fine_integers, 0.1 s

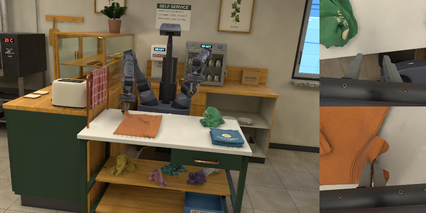R 510 -238 843, 0 -5 -100, 45 -89 4, 3. L 363 257 1011, -1 0 -100, -18 -98 0, 40. Base. Camera 2495 270 1452, -96 -12 -27, -14 99 6
50995,-23813,84254,30106,7145,-103,332,36306,25748,101059,31277,-2812,-78,4015,0,0,0

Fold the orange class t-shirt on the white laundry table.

50932,-22581,85506,30043,6156,-190,0,36299,25744,101056,31275,-2812,-79,4015,6,-8,0
